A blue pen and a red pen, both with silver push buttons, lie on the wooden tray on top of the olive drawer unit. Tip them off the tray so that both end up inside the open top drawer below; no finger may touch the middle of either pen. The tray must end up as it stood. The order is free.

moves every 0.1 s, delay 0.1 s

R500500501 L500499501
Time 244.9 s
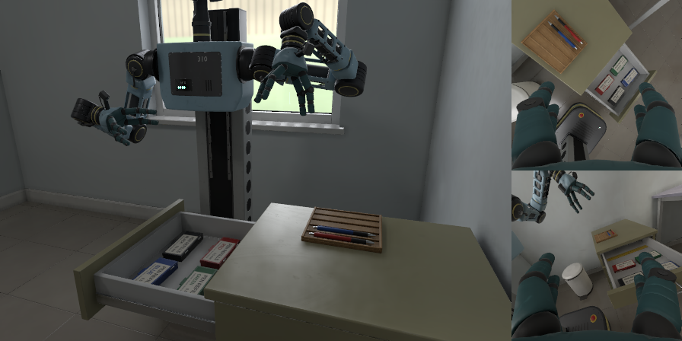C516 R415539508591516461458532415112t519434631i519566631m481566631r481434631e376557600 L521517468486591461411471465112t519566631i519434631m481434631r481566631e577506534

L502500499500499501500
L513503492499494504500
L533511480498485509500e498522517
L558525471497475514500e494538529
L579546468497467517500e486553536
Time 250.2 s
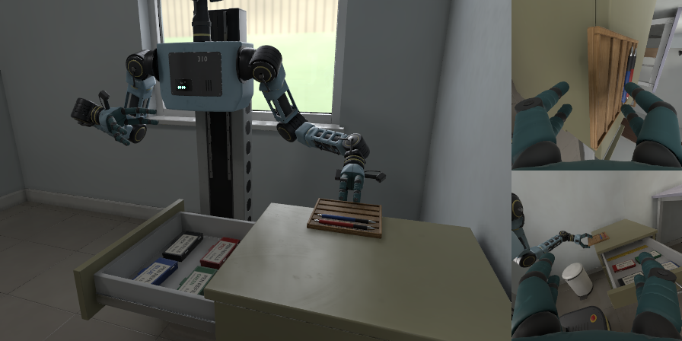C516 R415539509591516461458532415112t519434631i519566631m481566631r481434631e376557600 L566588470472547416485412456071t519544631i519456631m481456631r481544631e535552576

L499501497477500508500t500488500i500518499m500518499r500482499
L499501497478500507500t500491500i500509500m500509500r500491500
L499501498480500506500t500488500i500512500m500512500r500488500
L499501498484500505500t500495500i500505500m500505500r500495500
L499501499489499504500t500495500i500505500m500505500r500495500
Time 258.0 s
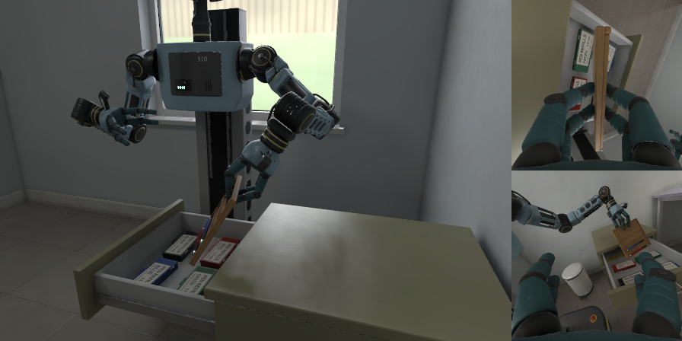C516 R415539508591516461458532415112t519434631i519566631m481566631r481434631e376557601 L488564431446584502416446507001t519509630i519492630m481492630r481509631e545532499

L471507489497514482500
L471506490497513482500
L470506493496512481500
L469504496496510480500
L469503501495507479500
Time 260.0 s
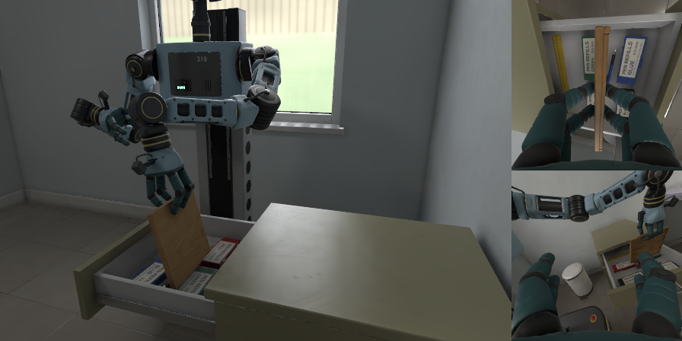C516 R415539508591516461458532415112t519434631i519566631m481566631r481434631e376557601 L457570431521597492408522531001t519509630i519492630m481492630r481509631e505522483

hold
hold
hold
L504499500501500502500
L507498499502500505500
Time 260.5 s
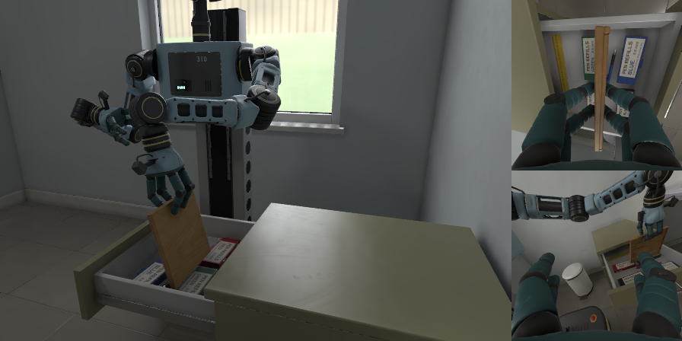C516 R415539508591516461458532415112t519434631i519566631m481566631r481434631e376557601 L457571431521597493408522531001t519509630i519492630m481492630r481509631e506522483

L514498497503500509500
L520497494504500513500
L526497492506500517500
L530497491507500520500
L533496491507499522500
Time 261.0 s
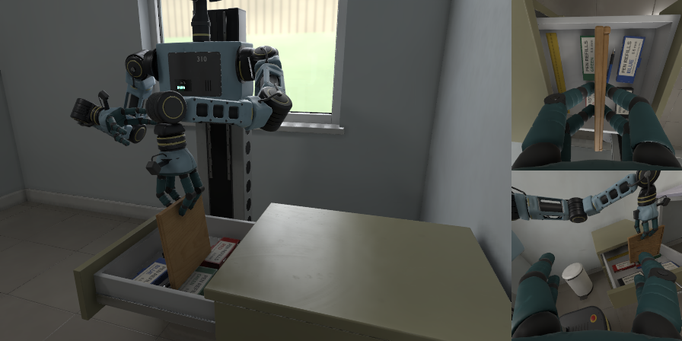C516 R415539508591516461458532415112t519434631i519566631m481566631r481434631e376557601 L464570429504600499405504532001t519509630i519492630m481492630r481509631e517523484

L533496492506498522500
L533494496505496522500
L532493500505493521500
L531491505504490520500
L531490509503488519500
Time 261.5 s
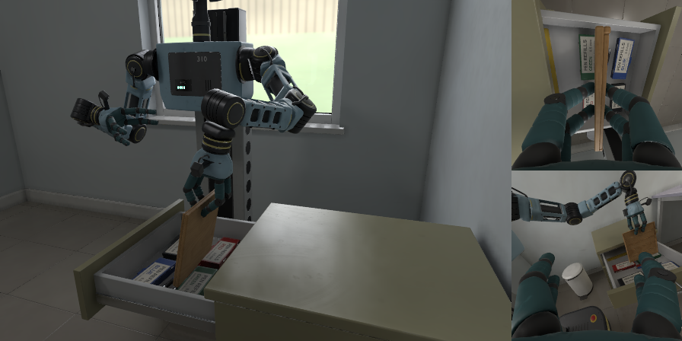C516 R415539508591516461458532415112t519434631i519566631m481566631r481434631e376557601 L477568427472596506408471526001t519509630i519492630m481492630r481509631e534526489

L530490512502486519500r500459463
L530490514502486519500
L529490514502486519500e537507532
L529489514503486519500
R500500501 L530489514502485519500
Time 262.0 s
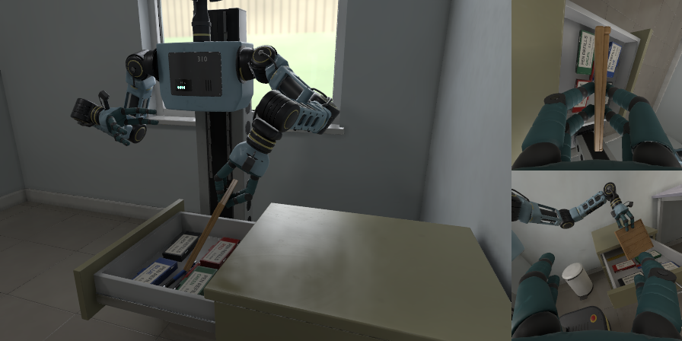C516 R415539508591516461458532415112t519434631i519566631m481566631r481434631e376557601 L490564432443582499418443504001t519509630i519492630m481492630r481509631e551529503

L531488514501485518500
L532487515499484517500
L533485516498484517500
L534484518496484516500e525500549
L535483518495484516500
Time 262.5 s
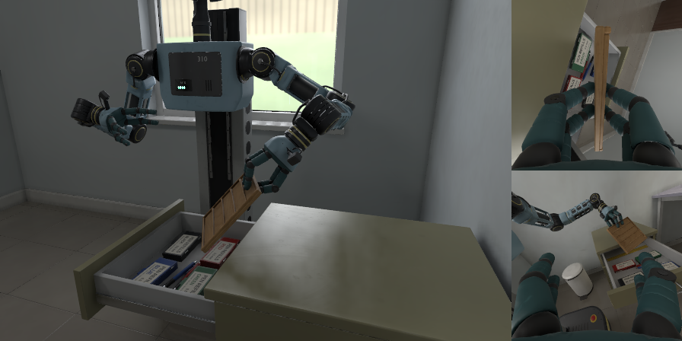C516 R415539508591516461458532415112t519434631i519566631m481566631r481434631e376557600 L503559437427566484434425489001t519509630i519492630m481492630r481509631e566527521

L536482518495483516500
L538482518495483515500
L538483518495483515500
L538486519494482515500
L538491520494482515500
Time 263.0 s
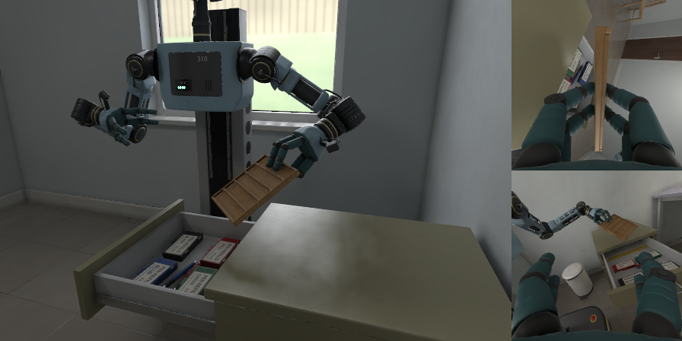C516 R415539508591516461458532415112t519434631i519566631m481566631r481434631e376557600 L518550444421547460457412482001t519509630i519492630m481492630r481509631e566535544

L539498521493482514500
L540509523493481512500
L541519524492480510500
L541528526491480509500
L541534526491480508500
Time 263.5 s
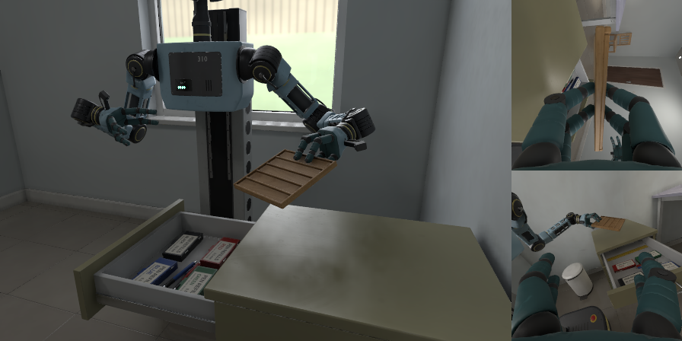C516 R415539508591516461458532415112t519434631i519566631m481566631r481434631e376557600 L538553454431525432480403484001t519509630i519492630m481492630r481509631e554545564

L541538527491479507500
L541540527491479507500
L540540526491479507500
L538540525491480507500
L533540522493482506500
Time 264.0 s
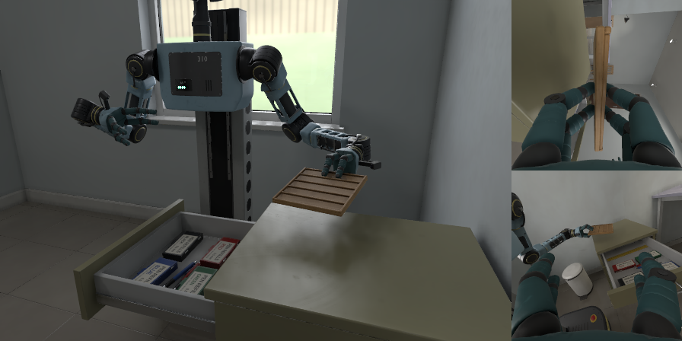C516 R415539508591516461458532415112t519434631i519566631m481566631r481434631e376557600 L555567463451511413492401492001t519509630i519492630m481492630r481509631e537552573

L527540519495485505500
L518539513498489503500
L510536508501493502500
L504529504503497500500
L501522502504499499500i500538470m500536473
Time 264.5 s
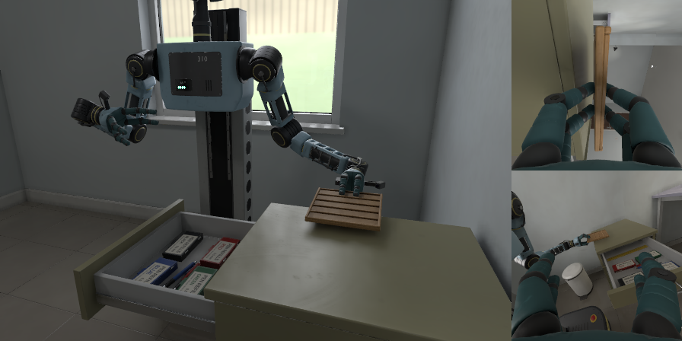C516 R415539508591516461458532415112t519434631i519566631m481566631r481434631e376557600 L566583470468505406498400496001t519509630i519492630m481492630r481509631e531556571

L499514501
L499508500503500499500t500479488i500531480m500529482r500466475
L499504500t500493497i500512495m500511495r500487494
L499502500t500502500i500499499m500499499r500502500
Lt500504500i500497499m500497499r500504500
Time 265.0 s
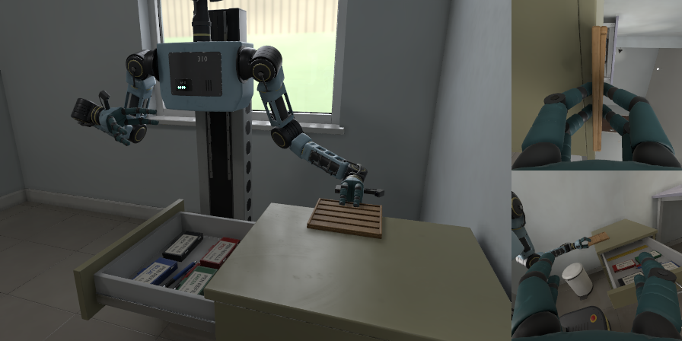C516 R415539509591516461458532415112t519434631i519566631m481566631r481434631e376557600 L566588470468509406497400492002t519510630i519491631m481491630r481510631e531556570

Lt500505500i500495499m500496499r500505500
Lt500514500i500484500m500485500r500514500
Lt500516500m500486501r500516499
Lt500510501i500489501r500511500
Lt500503501r500504500
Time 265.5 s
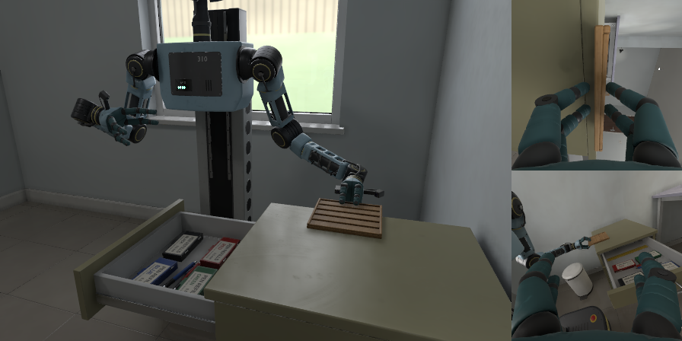C516 R415539509591516461458532415112t519434631i519566631m481566631r481434631e376557600 L566588470468509406497400491031t519525630i519478631m481478630r481524631e531556570

hold
Lt500498500
L499499500r500499500
hold
hold
L500500500
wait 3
L501499503502500499500
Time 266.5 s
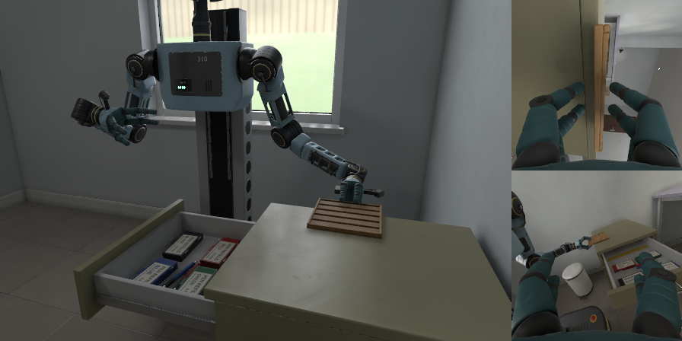C516 R415539509591516461458532415112t519434631i519566631m481566631r481434631e376557600 L566588470468509406497400491033t519525631i519475631m481475631r481525631e531556570

L502498507506500498500
L504496512511500496500
L505494516515500495500
L505490516519500493500
L505486514521500493500
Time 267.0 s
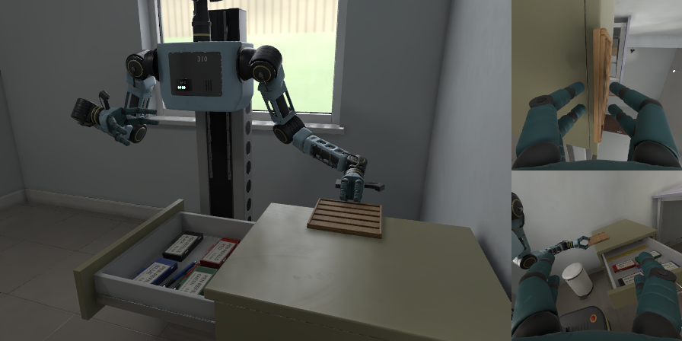C516 R415539509591516461458532415112t519434631i519566631m481566631r481434631e376557600 L567587474469527409492404475033t519525631i519475631m481475631r481525631e535550578

L504482508521500493500
L501480502521500493500e530469517
L498483494519500493500e527477506
L495487487517500494500e523486496
L492493477513500495500e523493485
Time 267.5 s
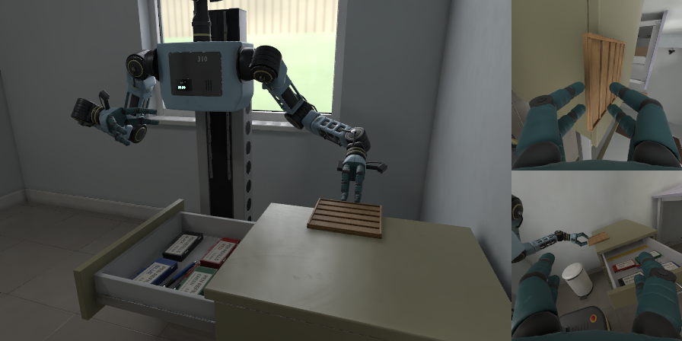C516 R415539509591516461458532415112t519434631i519566631m481566631r481434631e376557600 L568581475473556421482417447033t519525631i519475631m481475631r481525631e546539584

L489496470511500496500e524497478
L487499464508500497500e524499473
L487499463506499498500m500500501
L488499468
L491499476502500499500
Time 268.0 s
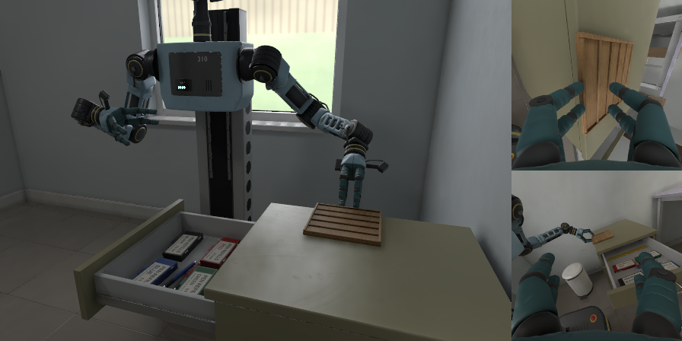C516 R415539508591516461458532415112t519434631i519566631m481566631r481434631e376557600 L563580461476566429479425437034t519525631i519475631m481474631r481525631e556539574

L494499484
L496499491501500500500
L499495500501500500500
L502489508502500499500t500506500i500494500m500495500r500506500
L505479516505500498500t500510500i500490500m500490500r500509500
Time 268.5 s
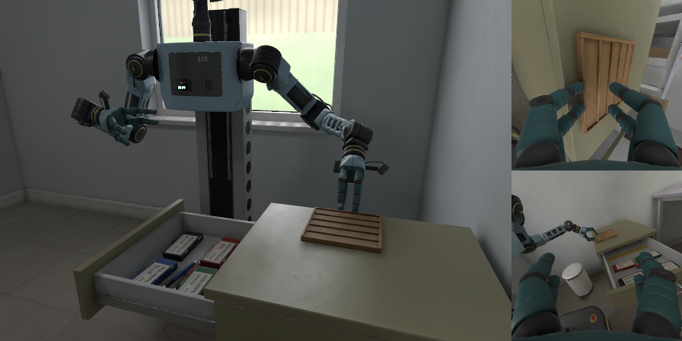C516 R415539508591516461458532415112t519434631i519566631m481566631r481434631e376557600 L562579458476568430479426436035t519526631i519474631m481474632r481526631e558538571

L507469522508500497500t500505500i500495500m500495500r500505500e504489511
L507461523512500496500t500514500i500486500m500486500r500514500e504493504
L507459522515500495500t500505500i500495500m500495500r500506500e507493497
L505465516514500495500t500516500i500484500m500484500r500516500e508496491
L504473511511500496500t500522500i500476500m500476500r500524500e506500488
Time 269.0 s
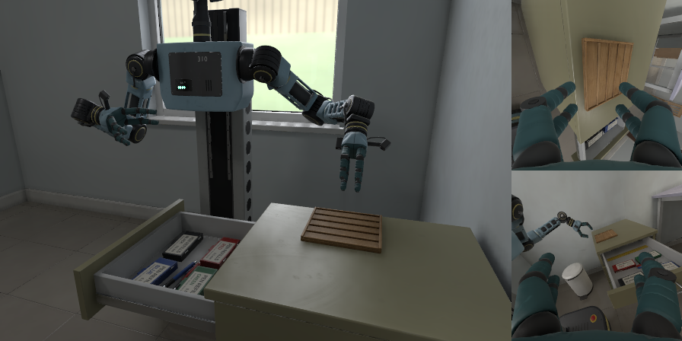C516 R415539509591516461458532415112t519434631i519566631m481566631r481434631e376557600 L565563467481580444474440424068t519543632i519459632m481459632r481541631e560534572

L502484506t500524500i500472499m500473499r500527500e502503491
L501492503503500499500t500519499i500479499
hold
Lm500495499
Lt500501500
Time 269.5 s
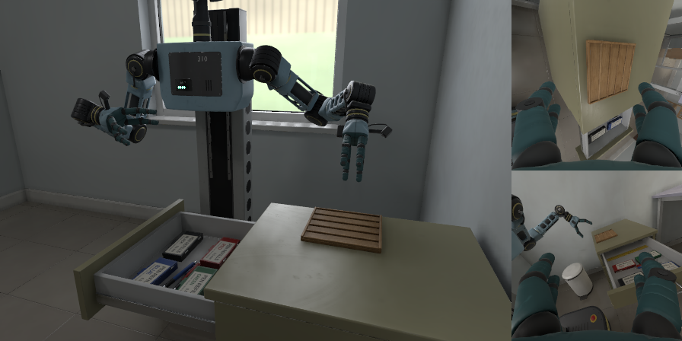C516 R415539508591516461458532415112t519434631i519566631m481566631r481434631e376557600 L565561468482583447474444421112t519566631i519434631m481435631r481565631e561535570

hold
hold
hold
hold
hold
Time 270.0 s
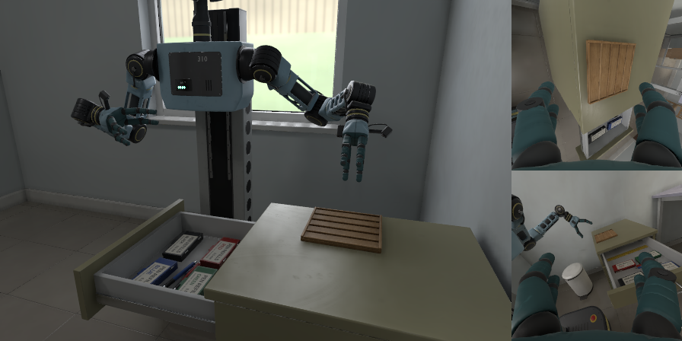C516 R415539508591516461458532415112t519434631i519566631m481566631r481434631e376557600 L565561468482583447474444421112t519566631i519434631m481434631r481566631e561535570

hold
hold
hold
hold
hold
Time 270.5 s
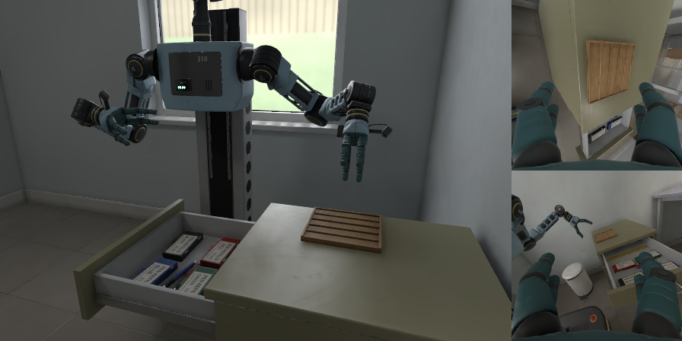C516 R415539508591516461458532415112t519434631i519566631m481566631r481434631e376557600 L565561468482583447474444421112t519566631i519434631m481434631r481566631e561535570

done
